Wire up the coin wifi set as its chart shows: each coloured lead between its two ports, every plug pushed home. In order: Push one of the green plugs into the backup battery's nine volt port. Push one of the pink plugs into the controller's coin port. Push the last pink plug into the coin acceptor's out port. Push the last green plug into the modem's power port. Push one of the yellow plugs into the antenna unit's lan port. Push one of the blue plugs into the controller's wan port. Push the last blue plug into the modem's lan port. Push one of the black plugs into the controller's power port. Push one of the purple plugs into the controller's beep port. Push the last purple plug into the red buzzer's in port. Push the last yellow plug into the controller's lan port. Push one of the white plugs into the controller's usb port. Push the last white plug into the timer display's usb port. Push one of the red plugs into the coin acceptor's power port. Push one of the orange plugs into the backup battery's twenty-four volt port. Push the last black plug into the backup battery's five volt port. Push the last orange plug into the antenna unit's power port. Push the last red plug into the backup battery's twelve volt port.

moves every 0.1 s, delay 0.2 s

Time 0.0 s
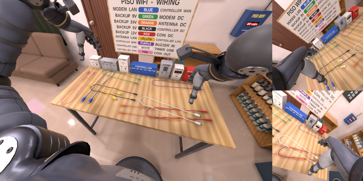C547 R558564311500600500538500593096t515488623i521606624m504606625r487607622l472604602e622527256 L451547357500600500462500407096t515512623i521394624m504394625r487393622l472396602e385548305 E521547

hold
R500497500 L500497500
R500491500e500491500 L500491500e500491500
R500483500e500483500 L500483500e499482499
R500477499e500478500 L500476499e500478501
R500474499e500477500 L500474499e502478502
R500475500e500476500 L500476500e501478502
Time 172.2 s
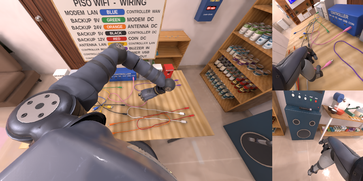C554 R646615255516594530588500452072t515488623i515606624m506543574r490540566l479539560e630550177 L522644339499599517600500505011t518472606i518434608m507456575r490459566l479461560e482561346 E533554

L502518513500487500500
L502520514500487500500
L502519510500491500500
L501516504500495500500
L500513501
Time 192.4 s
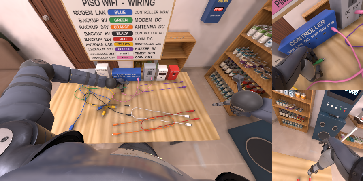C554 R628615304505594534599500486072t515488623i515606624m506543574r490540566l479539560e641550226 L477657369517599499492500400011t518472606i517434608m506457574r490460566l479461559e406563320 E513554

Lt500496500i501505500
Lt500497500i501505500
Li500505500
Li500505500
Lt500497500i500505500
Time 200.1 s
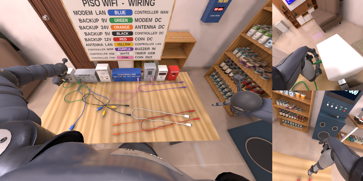C554 R628615304505594534599500486072t515488623i515606624m506543574r490540566l479539560e641550226 L355647378499599517600500506000t518465605i525445608m506455562r490457556l478458551e385558303 E513554

hold
hold
hold
L501500498
L502500494
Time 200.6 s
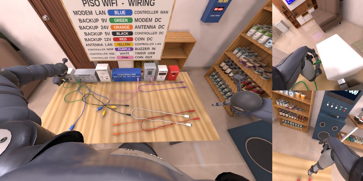C554 R628615304505594534599500486072t515488623i515606624m506543574r490540566l479539560e641550226 L355647378499599517600500506000t517465606i521444608m506455562r490457556l478458551e385558303 E513554

L502499494
L501497497
R500500500 L500497501t503493497i499508496
L499499503t503496499i499505498
L500500504
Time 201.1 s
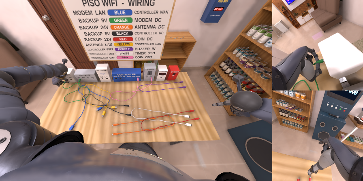C554 R628615304505594534599500486072t515488623i515606624m506543574r490540566l479539560e641550225 L355646377499599517600500506000t517465606i521444607m506455562r490457556l478458551e384557301 E513554

L500500504i500505497
L500500502
hold
L501500501
hold
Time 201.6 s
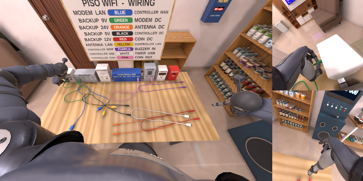C554 R628615304505594534599500486072t515488623i515606624m506543574r490540566l479539560e641550226 L355646378499599517600500506001t519466607i519444608m506455562r490457556l478458551e385557302 E513554

Lt501494497i501506497
Lt501490495i502509495m500500501
Lt501488493i502511493
L500501503
L501501505t502487494i501514491
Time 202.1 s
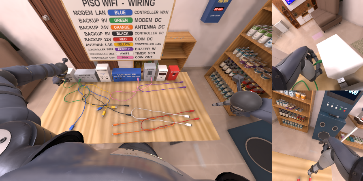C554 R628615304505594534599500486072t515488623i515606624m506543574r490540566l479539560e641550226 L356646378499599517600500506001t519465606i519444608m506455563r490457556l478458551e385557302 E513554

L504500508t502485493i498516489m500500499
L504499508t503484491i499518487
L502500508t504482490
L501501508t504481489i504518487
L501501509t505481489
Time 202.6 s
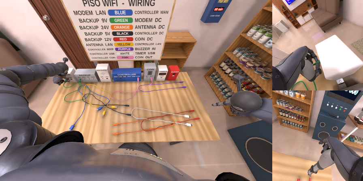C554 R628615304505594534599500486072t515488623i515606624m506543574r490540566l479539560e640550226 L355646380499599516600500506000t517465606i519445608m506455562r490457556l478458551e386558304 E513554

L502501510
L502501510
Lt504481489
hold
hold
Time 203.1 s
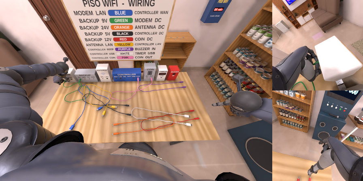C554 R628615305505594534599500486072t515488623i515606624m506543574r490540566l479539560e640550226 L355646381498599517600500506000t516464606i519444608m506455562r490457556l478458551e387559306 E513554

L504501509
L506501509
L507501509
L507501509
L507501510
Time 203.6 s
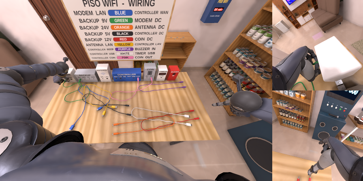C554 R628615305505594534599500486072t515488623i515606624m506543574r490540566l479539560e641550226 L355646381498599517600501507000t514464605i519444608m506455562r490457556l478458551e387559306 E513554

hold
L506501511
L505501511
hold
L505501510
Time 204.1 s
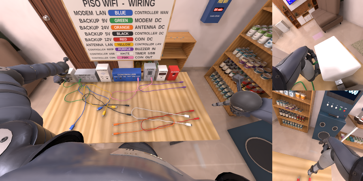C554 R628615305505594534599500486072t515488623i515606624m506543574r490540566l479539560e641550226 L355646381498599517600501507000t514463605i519444608m506455562r490457556l478458551e388559306 E513554

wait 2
L505500510
L504499510
L503500510
L502501510
L503502510
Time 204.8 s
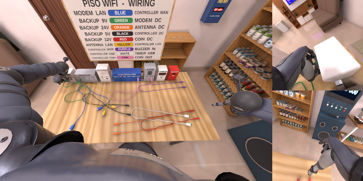C554 R628615305505594534599500486072t515488623i515606624m506543574r490540566l479539560e641550226 L355646381498599516600500507000t513464605i519444608m506455562r490457556l478458551e388559306 E513554

L504503510
L506502510
L506501510
hold
L505501510
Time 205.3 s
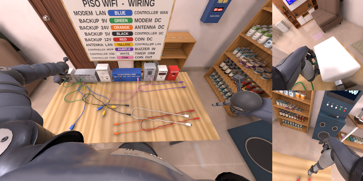C554 R628615305505594534599500486072t515488623i515606624m506543574r490540566l479539560e641550227 L355646382498599517600501507000t513463605i519444608m506455562r490457556l478458551e388559306 E513554

hold
hold
L504501506t507484491i504517489
L505501502t506486492i503516490
L505501499t506487493i503515491
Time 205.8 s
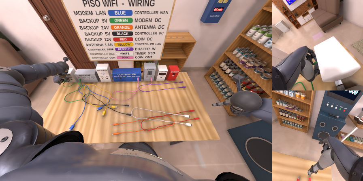C554 R628615305505594534599500486072t515488623i515606624m506543574r490540566l479539560e641550226 L355646382498599517600500507000t513463605i519444608m506455562r490457556l478458551e387559306 E513554

L504501496t505488493i503514491
L503500492t504488494i503514492
L502500486t502488494i502513492
R500500500 L501500481501500500500t501488494
L500498479503500500500t501490495i502511493
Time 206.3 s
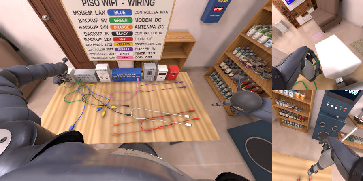C554 R628615304505594534599500486072t515488623i515606624m506543574r490540566l479539560e641550225 L356646377499599517600500506000t517464606i519444608m506455562r490457556l478458551e384557301 E513554

L499497477505500500500t501494497i500508496
L499496475506500500500t501496498i498506497
L501495477507500500500
L502495482506500500500i501506496
L501497491
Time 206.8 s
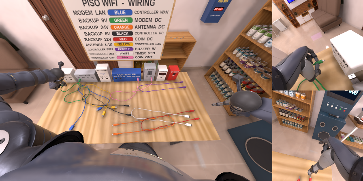C554 R628615304505594534599500486072t515488623i515606624m506543574r490540566l479539560e641550226 L356644366499597526600500506001t515465606i518444609m506455562r490457556l478458551e375554287 E513554

R501500499 L501499498501500500500
hold
hold
hold
hold
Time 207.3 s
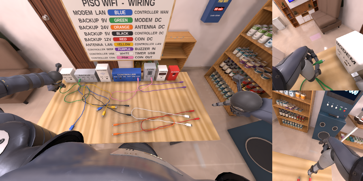C554 R628615304505594534599500486072t515488623i515606624m506543574r490540566l479539560e641550225 L356644363499596529600500506000t515465606i519444608m506455562r490457556l478458551e373554284 E513554

hold
L505494500500501500500
L512487499499503500500
L523482496499506500500
L534481494499509500500
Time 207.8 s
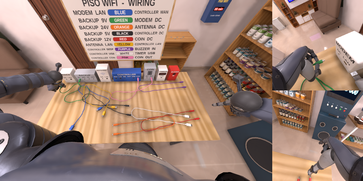C554 R628615304505594534599500486072t515488623i515606624m506543574r490540566l479539560e641550225 L359641363499596529600499504000t515465606i519444608m506455562r490457556l478458551e373554282 E513554

L544486493499512500500t501494497
L550494492499514500500t501493497i501508496
L554499492499514500500t501492496i501509495
L555500492499514500500t501491495i502510494
L556500493498515500500t502489495i503511493
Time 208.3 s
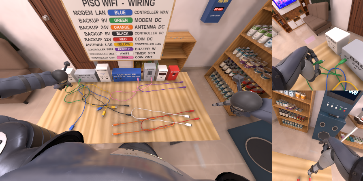C554 R628615304505594534599500486072t515488623i515606624m506543574r490540566l479539560e641550225 L382635359505596526598500483000t515465606i518444609m506455562r490457556l478458551e371553278 E513554

L555500492498515500500t502488494i503512492e505499516
L555500492499514500500t502490495i502510493e506498518
L555500492499514500500t501494497i502507496e509499521
L555501492498515500500t501495498i501506497e512502524
L555501492498515500500e514500527
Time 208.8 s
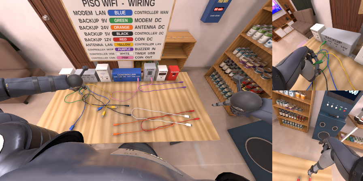C554 R628615304505594534599500486072t515488623i515606624m506543574r490540566l479539560e641550225 L409635355510597523592500460000t515465606i518444608m506455562r490457556l478458551e373553284 E513554

L555500492499514500500
L555499492499514501500
L555500492499515501500
L555500492499515500500
L555500492499515500500e530502533
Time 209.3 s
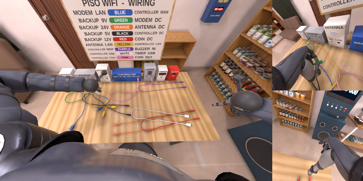C554 R628615304505594534599500486072t515488623i515606624m506543574r490540566l479539560e641550225 L441635349514598517576500435000t514465606i518444609m506455562r490457556l478458551e385554302 E513554

L555500492499514500500e535501534
L556500492499514501500e538503533
L556500492499515501500e540504530
L555500492499515501500
L555500492499514501500
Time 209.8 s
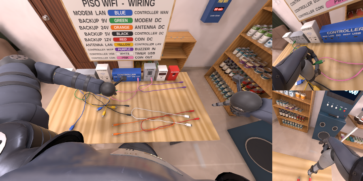C554 R628615304505594534599500486072t515488623i515606624m506543574r490540566l479539560e641550225 L471636344516598511556500417000t514465606i518444609m506455562r490457556l478458551e404556319 E513554

L555500492499514501500
L555500492499515500500
L552501493500514500500
L547505493500512501500
L535512494500509501500
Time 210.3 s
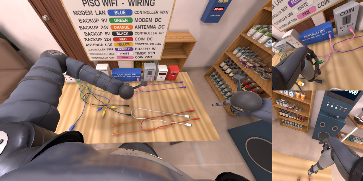C554 R628615304505594534599500486072t515488623i515606624m506543574r490540566l479539560e641550225 L499636340517598505532500405000t514465606i518444609m506455562r490457556l478458551e427558330 E513554

L522519496500506500500
L509526498t502494497i502507496
L502530499500501499500
L499531500
L499529500t501495498i500506497e507514498
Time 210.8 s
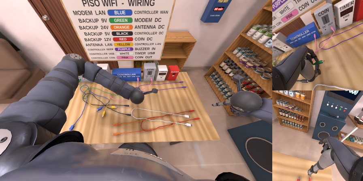C554 R628615304505594534599500486072t515488623i515606624m506543574r490540566l479539560e641550225 L510647338516599503523500403000t514465606i520444609m506455562r490457556l478458551e438566331 E513554

L500522500e507509499
L500514500e504509498
L499506500t502495497i501506496
hold
Lt502494497i502507496
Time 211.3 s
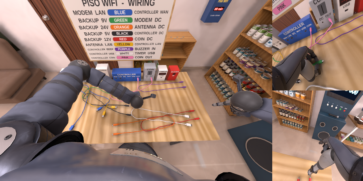C554 R628615304505594534599500486072t515488623i515606624m506543574r490540566l479539560e640550225 L510656338517599504523500403000t514465606i519445608m506455562r490457556l478458551e440571330 E513554

L500502500t502493497i502508496
Lt501491496i501509495
Lt502490496i501510495
L500500500t502489495i501511494
hold
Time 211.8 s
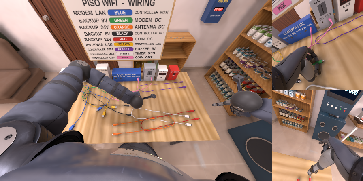C554 R628615304505594534599500486072t515488623i515606624m506543574r490540566l479539560e641550225 L510657338517598504523500403000t514465605i519445608m506455562r490457556l478458551e440571330 E513554

Lt503489494i498508495
Lt504489494i494505497
hold
Lt504493497i499506497
Lt500498499i504504498
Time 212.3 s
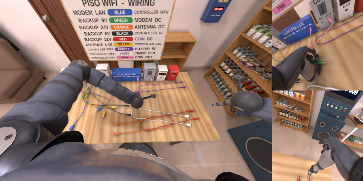C554 R628615304505594534599500486072t515488623i515606624m506543574r490540566l479539560e641550225 L510657338517599504523500403000t512464605i520445608m506455562r490457556l478458551e440571330 E513554

Lt499501500i505502499
Lt499503500i503500499
Lt500504500i502498499
Lt501505501i502493500m500500501r500500501l500500501
Lt503507501i499490501m500501505r500501502l500501504
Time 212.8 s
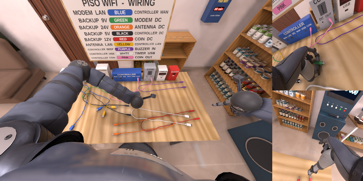C554 R628615304505594534599500486072t515488623i515606624m506543574r490540566l479539560e641550225 L510656338517599504523500403001t512466606i524445608m506455562r490457556l478458551e440571330 E513554

Lt504503500i496492500m500502507r500502506l501503504
Lt504501500i494496500m500502508r500501504l500501504
Lt503499500i495499500m500500506l500500503
Lm500500504r500502503l500500503
Li498500500r500502504
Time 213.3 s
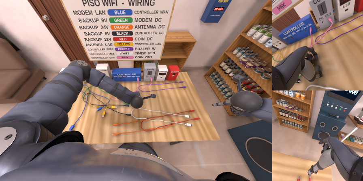C554 R628615304505594534599500486072t515488623i515606624m506543574r490540566l479539560e641550225 L510657338517599504523500403011t517472606i519435608m506457572r490459561l478460556e440571330 E513554

Lm500500502
Ll501500502
Lr500499501
Lr500499501
hold
L500498500
L499493500
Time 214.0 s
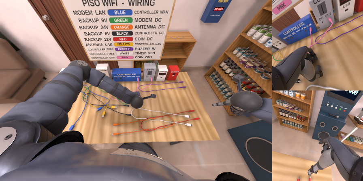C554 R628615304505594534599500486072t515488623i515606624m506543574r490540566l479539560e641550225 L510657338517599504523500403011t517471606i517434608m506457574r490460566l479461560e440571330 E513554

L498487500
L494483499
L491481498
L490481497
L491485497
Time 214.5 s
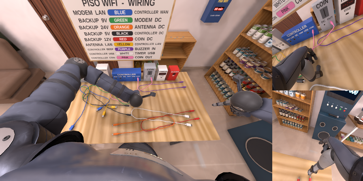C554 R628615304505594534599500486072t515488623i515606624m506543574r490540566l479539560e641550225 L508650337517599504523500403011t517471606i517434608m506457574r490460566l479461560e436567330 E513554

L495492498
hold
hold
hold
hold
L493499498500498500500
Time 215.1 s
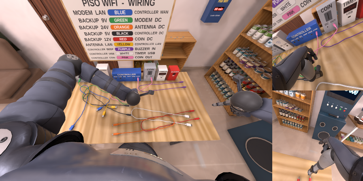C554 R628615304505594534599500486072t515488623i515606624m506543574r490540566l479539560e641550225 L506646337517599504523500403011t517471606i517434608m506457574r490460566l479461560e434564330 E513554

L485499495500496500500
L474498492500494501500
L468497490500493501500
L472497491500494500500
L480499493500496500500
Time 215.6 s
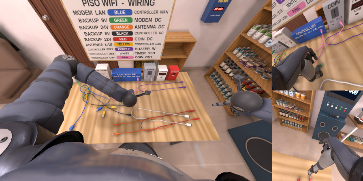C554 R628615304505594534599500486072t515488623i515606624m506543574r490540566l479539560e641550225 L496645334516599505530500405011t517471606i517434608m506457574r490460566l479461560e427564329 E513554

L489500496500498500500
hold
hold
hold
hold
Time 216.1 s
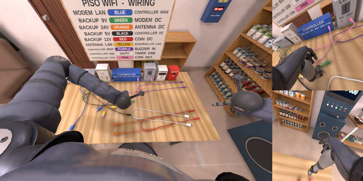C554 R628615304505594534599500486072t515488623i515606624m506543574r490540566l479539560e641550225 L490645332516599506534500406011t517471606i517434608m506457574r490460566l479461560e422564327 E513554

L503507501500497500500
L507514502500494500500
L509519503500493500500
L508521502500493500500
L504519501
L501514500
